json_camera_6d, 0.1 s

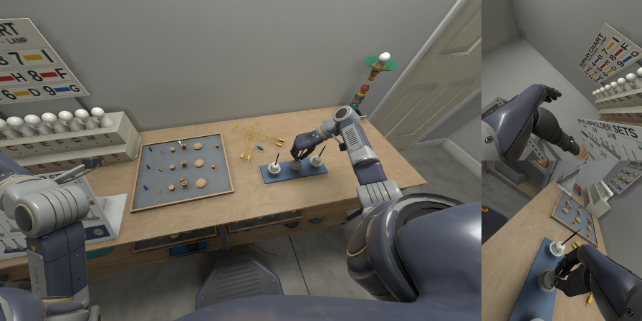R 263 -14 761, 0 59 81, -100 2 -2, 5, tips 15 35 125, 24 56 125, 6 55 125, -10 40 66, -21 39 60. L -521 31 372, -76 21 61, 54 74 41, 96, tips 15 12 123, 21 -106 124, 4 -106 125, -13 -107 122, -28 -104 102. Base. Head -11 54. Camera 711, 0 -59 -81
{"right": {"position": [0.263, -0.014, 0.761], "rotation": [0.024, 0.806, -0.591, -1.000, 0.018, -0.016], "gripper": 0.005, "thumb": [0.015, 0.035, 0.125], "index": [0.024, 0.056, 0.125], "middle": [0.006, 0.055, 0.125], "ring": [-0.010, 0.040, 0.066], "little": [-0.021, 0.039, 0.060]}, "left": {"position": [-0.521, 0.031, 0.372], "rotation": [0.367, -0.638, 0.677, 0.536, 0.740, 0.407], "gripper": 0.096, "thumb": [0.015, 0.012, 0.123], "index": [0.021, -0.106, 0.124], "middle": [0.004, -0.106, 0.125], "ring": [-0.013, -0.107, 0.122], "little": [-0.028, -0.104, 0.102]}, "base": [0.000, 0.000, 0.000], "head": [-0.197, 0.936]}

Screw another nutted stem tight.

{"right": {"position": [0.262, -0.012, 0.761], "rotation": [-0.244, 0.781, -0.575, -0.970, -0.198, 0.143], "gripper": 0.003, "thumb": [0.015, 0.034, 0.124], "index": [0.024, 0.052, 0.125], "middle": [0.006, 0.051, 0.125], "ring": [-0.010, 0.040, 0.066], "little": [-0.022, 0.039, 0.060]}, "left": {"position": [-0.521, 0.031, 0.372], "rotation": [0.367, -0.638, 0.677, 0.536, 0.740, 0.407], "gripper": 0.096, "thumb": [0.015, 0.012, 0.123], "index": [0.021, -0.106, 0.124], "middle": [0.004, -0.106, 0.125], "ring": [-0.013, -0.107, 0.122], "little": [-0.028, -0.104, 0.102]}, "base": [0.000, 0.000, 0.000], "head": [-0.198, 0.936]}
